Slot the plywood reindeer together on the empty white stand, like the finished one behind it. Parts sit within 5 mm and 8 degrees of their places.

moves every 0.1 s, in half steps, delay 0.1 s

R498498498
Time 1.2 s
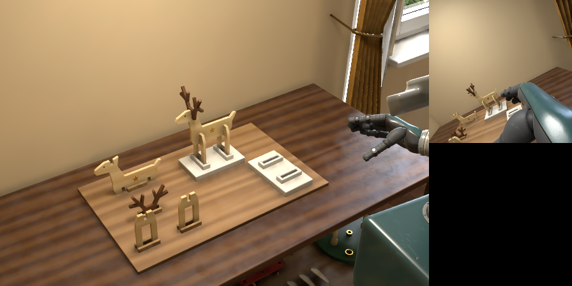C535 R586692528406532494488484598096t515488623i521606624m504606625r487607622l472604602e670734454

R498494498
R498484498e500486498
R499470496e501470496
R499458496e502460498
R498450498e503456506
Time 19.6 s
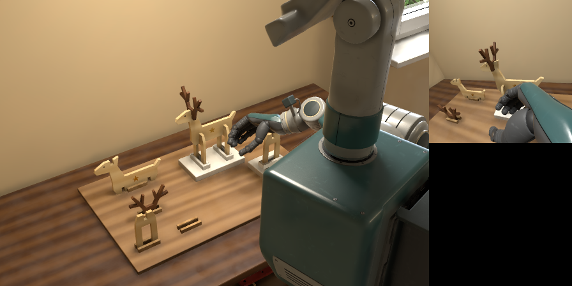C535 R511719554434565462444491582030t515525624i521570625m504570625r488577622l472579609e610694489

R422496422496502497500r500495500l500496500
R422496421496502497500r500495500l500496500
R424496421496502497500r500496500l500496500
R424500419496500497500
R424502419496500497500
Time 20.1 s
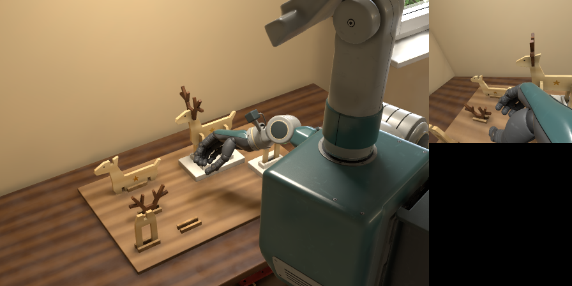C535 R490718533436565460445496583030t515525624i521570625m504570625r488570622l472573609e602700486

R424504419496502497500
R427510417496502497500
R430516420496502497500
R441520433
R452522451498500500500
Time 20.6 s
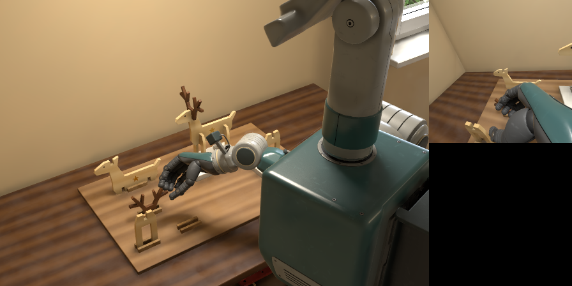C535 R470721511437566459445500584030t515525624i521570625m504570625r488570622l472572609e586710476

R473516474
hold
hold
hold
R501498496
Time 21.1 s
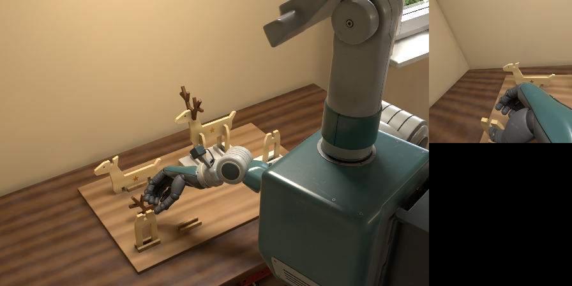C535 R465724507437565458445501584030t515525624i521570625m504570625r488570622l472572609e583711474

hold
R491510491
R476528481500500498500
R467536473
R467534473
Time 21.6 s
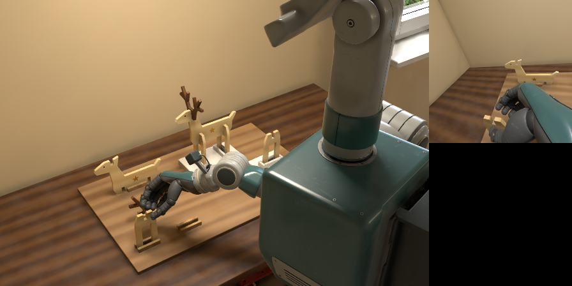C535 R461729504438566458445501584030t515525624i521570625m504570625r488570622l472572609e580713471

R476524481
R489510490502500500500
hold
hold
Rt500507500i500495501m500493500
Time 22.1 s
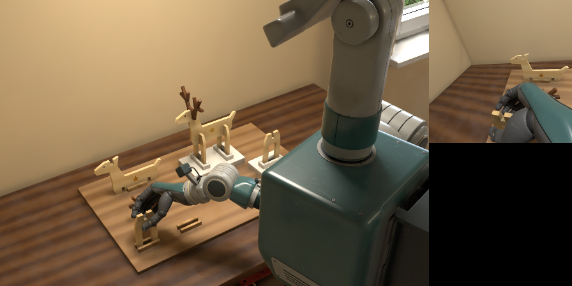C535 R457732502437566458445500584030t515525624i521570625m504570625r488570622l472572609e577714470

Rt501514499
Rt501514499i501495500m500493499
Rt502514498i500493499m500492498
Ri500493499m500492498
Rt501506499i499493499m500492498
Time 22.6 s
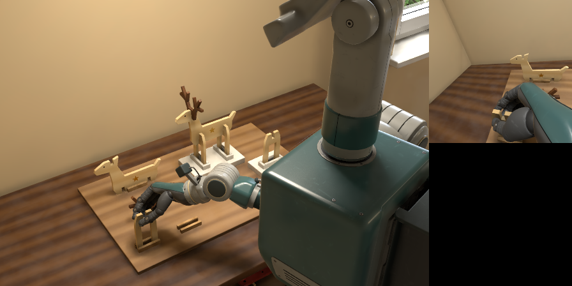C535 R457732502437566458445501584005t517541624i522561625m504560625r488570622l472572609e577714469

Rt501509498i499493499m501492498
Rt501514495i499493498m501492497
Rt501518493i500492498
Rt500518493
Rt500520492
Rt499521492
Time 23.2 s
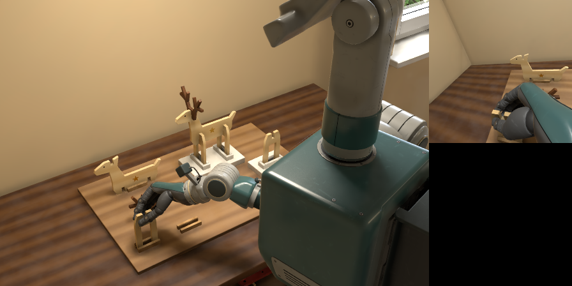C535 R457732502437566459445500584003t517541624i522559626m504559625r488570622l472572609e577714470

R501498496
R501486496
R500472498
R500462498
R500462498
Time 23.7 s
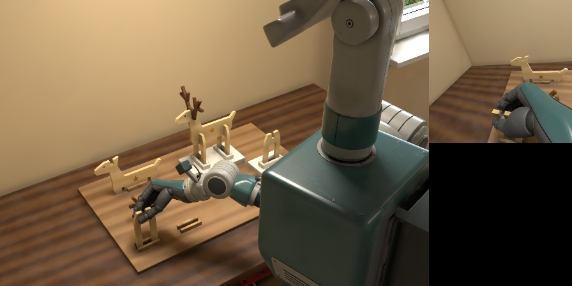C535 R458728502437566458445501584003t516542624i522560626m504560626r488570622l472572609e577713470

R500476498
hold
hold
R528492514
R558486534
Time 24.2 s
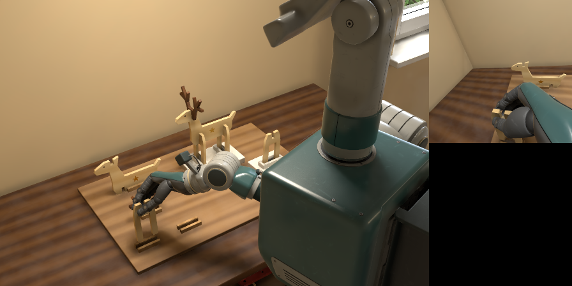C535 R458724502437566458445501584003t516542624i522560626m504560626r488570622l472572609e578713472

R578486547502498500500
R588490553
R591490555502500502500
R591492555502500502500
R589492555502498502500e580458523
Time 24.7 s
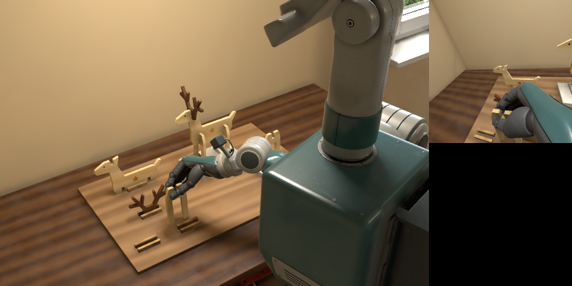C535 R481721517437566459445499584003t516542624i522560626m504560626r488570622l472572609e601704480

R589492557502498502500
R591494557
R591494557504500503500
R591494557
R591492555
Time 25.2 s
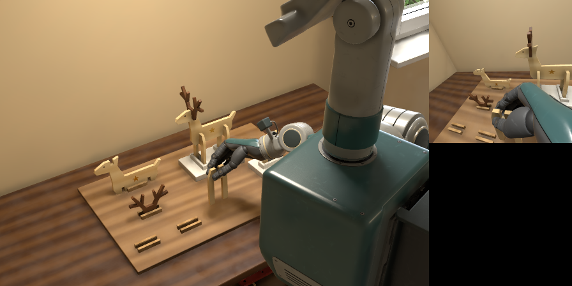C535 R506720533436565460445496583003t516542624i522560626m504560626r488570622l472572609e619692484

R589492557502498500500
R589494557502498502500
R591496557502500502500
R591496557502500500500
R591498557502498500500
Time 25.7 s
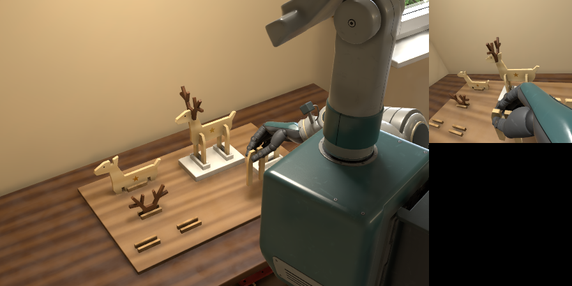C535 R532718549435565461444494583003t516543624i522560626m504560626r488570622l472572609e626687482

R587500555
R571508544502500500500
R548516531
R524512513500500500500
R508504501
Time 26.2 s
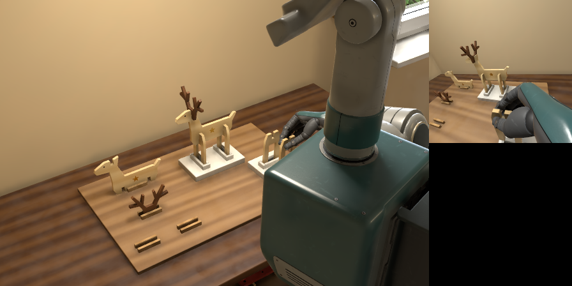C535 R551720562435565461444493582003t516543624i522560626m504560626r488570622l472572609e625686484

hold
hold
R501504496502502502500
R503508494502504502500
R503512494502504502500
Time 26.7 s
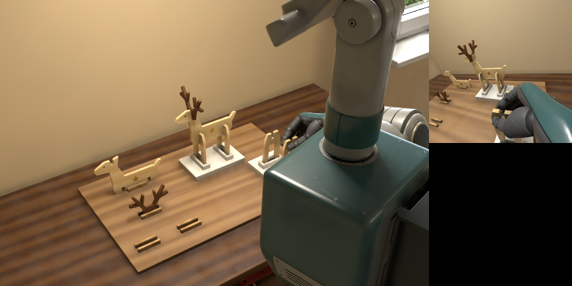C535 R551722562433564462445492583003t516543624i522560626m504560626r488570622l472572609e625688483

R501514496
R500516498
R500514498
R500514498
R500514498
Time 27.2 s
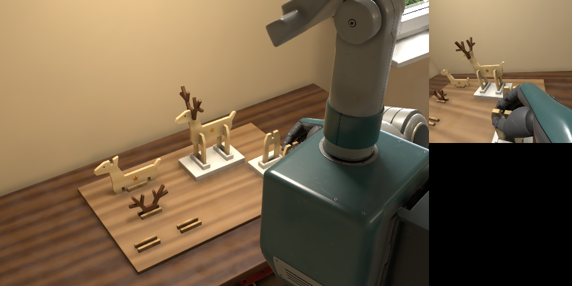C535 R551726562433564463446491584003t516543624i522560626m504560626r488570622l472572609e623690482

R499508496
R499502496
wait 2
Rt498502499i500495499m500495498
Rt500499500i500499500m500499500
R500500498i500501500m500501500r500501500l500501500
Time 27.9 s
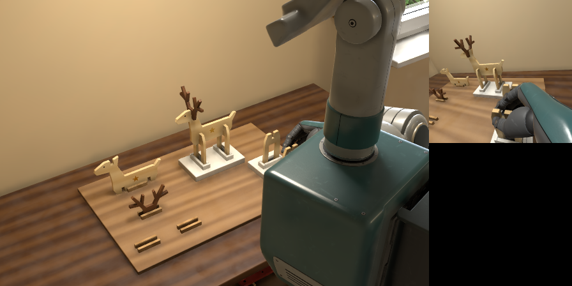C535 R551727561433564463446491584004t516541625i522560627m504560626r488570622l472572609e622690482

Rt500500499i500502500m500502500r500502500l500502500
Rt500499500i500503500m500503500r500503500l500503500
R500494498t500498500i500503500m500503500r500504500l500504500
R506474501t499489500i499506499m500507500r500508500l500508500
R510448503t499485500i499508499m500510500r500510500l500511500
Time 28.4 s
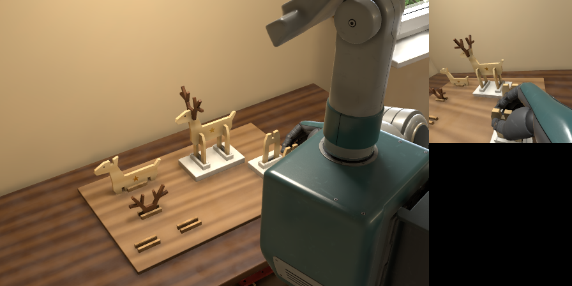C535 R552727562433564463446491584011t517538624i522564627m504564626r488574622l472577609e623689482

R498422498500498498500t499488500i499505499m500507499r500506500l501506500
R481406489m500501500r500501500l500501500e530460514
R461406478501500496500i500499500m500498500r500498500l500497500
R443414472501500494500r500496500l500497500
R428426466503500494500r500496500l500497500
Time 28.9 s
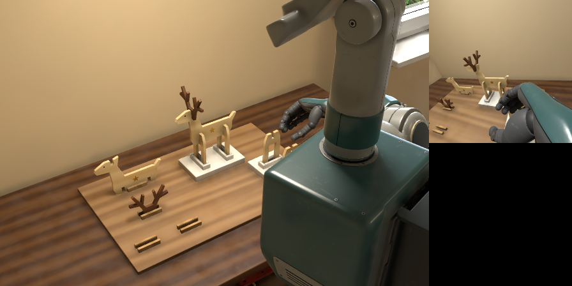C535 R547705560435566463445492583030t515525624i521570626m504570626r488580622l472583610e630679486

R418438464503500494500r500495500l500496500
R410450463501500494500r500496500l500495500
R406458463501500494500r500496500l500495500
R402468464501500496500r500496500l500496500
R399476468501500496500r500496500l500496500
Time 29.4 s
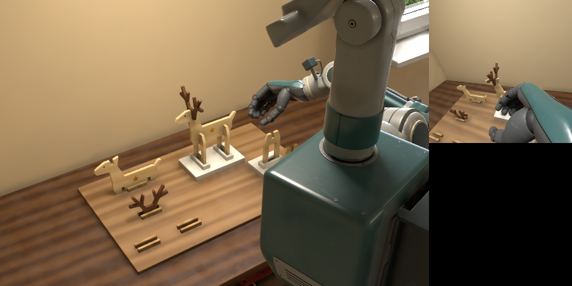C535 R523691551439571464445494583030t515525624i521569626m504569626r488573622l472576609e629668497

R403486472501502494500l500497500
R407492475503502494500
R404500481503502496500
R397504484501500496500
R393512487501500496500
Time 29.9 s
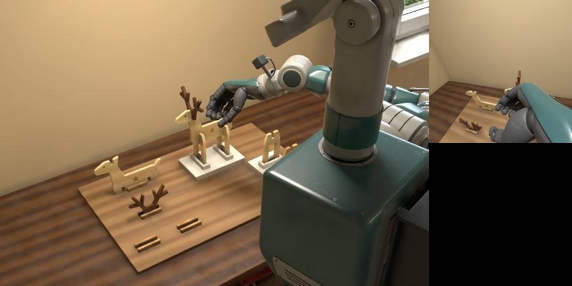C535 R497689545442574465445496583030t515525624i521569626m504569626r488570622l472572609e611670511

R394520491503502494500
R397528498503502494500
R402534507503500494500
R407542515503500494500
R412550522503502494500
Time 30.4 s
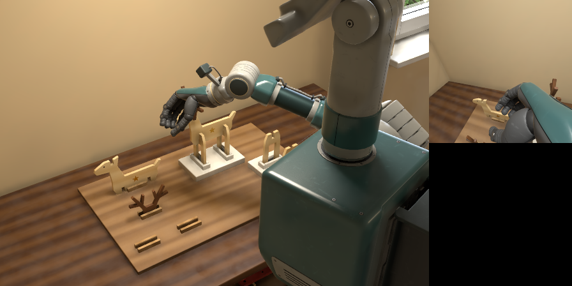C535 R468696546447578466444498583030t515525624i521569626m504569626r488570622l472572609e581681513

R418560527503502494500
R425566532503502494500
R435572535503502494500
R443578534
R455576522502500498500
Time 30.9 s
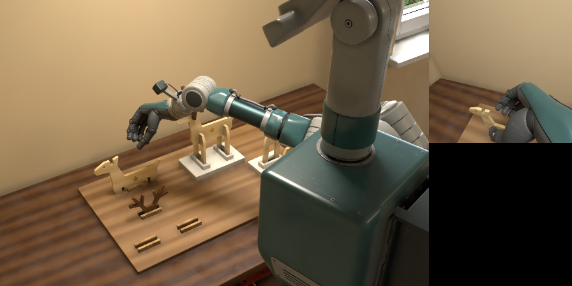C535 R447714555451581467445501583030t515525624i521569626m504569626r488570622l472572609e556683511

R465566507502502498500
R482540499
R496516497
R504502499500500500500
R502500498
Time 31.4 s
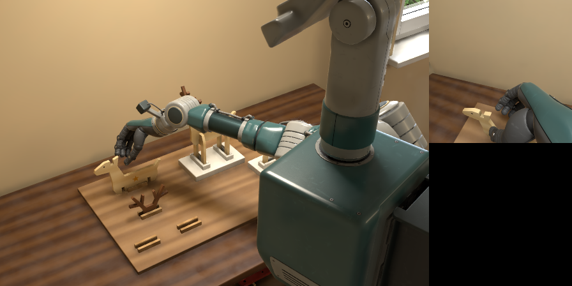C535 R441726557452582468445500583030t515525624i521569626m504569626r488570622l472572609e549683508

hold
R499500496
R489514488
R478534481502502498500
R475540478
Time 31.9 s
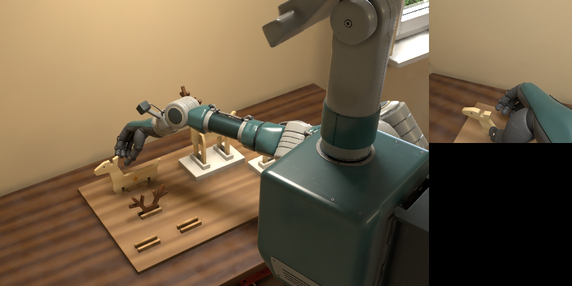C535 R439728556452582468445501583030t515525624i521569626m504569626r488570622l472572609e546684507

R478536483
R488522488
hold
hold
hold
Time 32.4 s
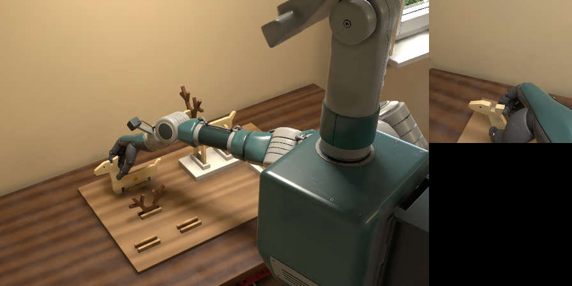C535 R435735553453582469445500584030t515525624i521569626m504569626r488570622l472572609e542685504

hold
Rt501512500i500495500m500494501
Rt501514500i501495501m500493500
Rt501515498i501494500m500492499
Rt501511498i500492499m500491498
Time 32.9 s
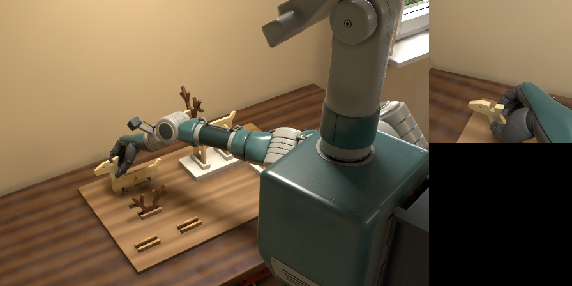C535 R435735553453582469445500584011t516538624i522564626m504562626r488570622l472572609e542685504

Rt501507498i499491498m500491497
Rt501507498i499492498m500491497
Rt501512496i499491497m501490495
Rt501516494i499491497
hold
hold
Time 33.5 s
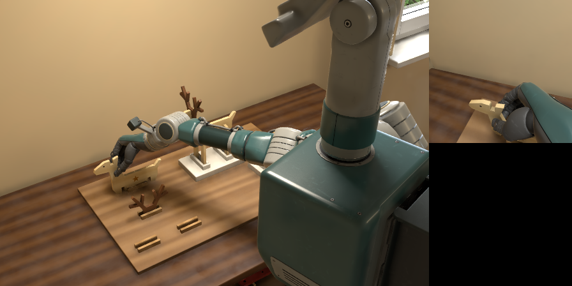C535 R435735553453582469445500584003t516540624i521558625m504558625r488570622l472572609e542685504

R501484496
R501470496
R502460498
R503460496
R501474496
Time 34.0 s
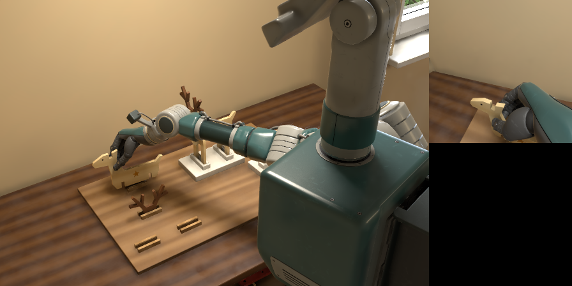C535 R435728553452582469445500584003t517540624i521558625m504557624r488570622l472572609e544684506

hold
hold
hold
R507464495500504500500
R513430492500510500500
R530412488502520500500
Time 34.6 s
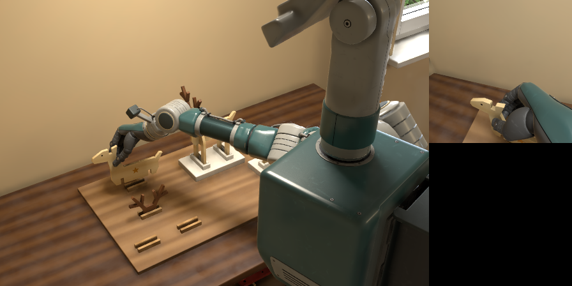C535 R436722553452582470447500585003t517540624i521558625m504557624r488570622l472572609e547684507

R545410484502530498500e548502515
R561414484500534498500
R571422484500536500500
R581432487500536500500
R586438492500536498500
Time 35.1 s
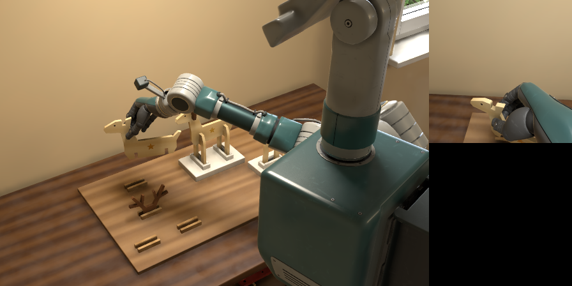C535 R451699551445582487475499597003t517540624i521558625m504557624r488570622l472572609e562686510

R591446497500536498500
R593452499502536498500
R596460503502536498500
R598466510500536498500e552492507
R599472516500536498500e552488507
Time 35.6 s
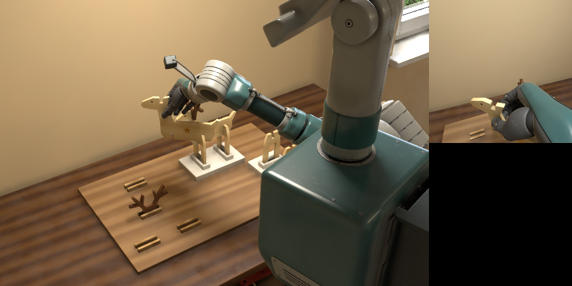C535 R476686552444583508510497600003t517540624i521558625m504557624r488570622l472572609e576685511

R598476520500536498500e550490503
R598482524500536498500e550490501
R597486528500536498500
R596494534500536498500
R595500540500536498500
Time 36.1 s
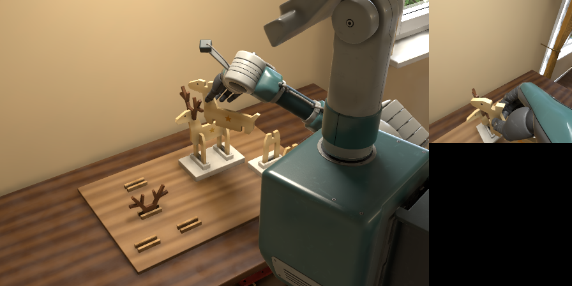C535 R503680560450582527543497590003t517540624i521558625m504557624r488570622l472572609e589683511

R593508543500538498500e545490494
R588514547500538500500e543490494
R584524550502536500500e536496491
R578534549502534498500e532500488
R566550548500524498500
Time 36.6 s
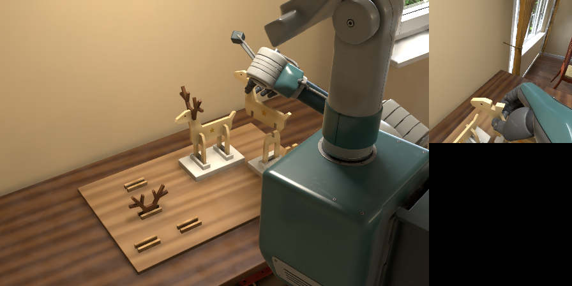C535 R528685574462582543571496571003t517540624i521558625m504557624r488570622l472572609e600682508

R555562542500514498500
R535564527
R517556510
R506532501
hold
